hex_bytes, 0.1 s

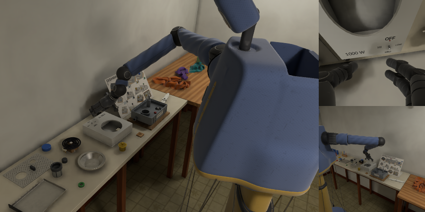R -315 965 1514, -54 78 30, -63 -14 -77, 64, tips 0 -44 177, 15 42 178, -15 43 179. Base. Camera 1108, 4 51 86, 100 -8 0

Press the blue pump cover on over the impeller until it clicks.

7F795286F7A98047B1947800800800800800800800800800800800800
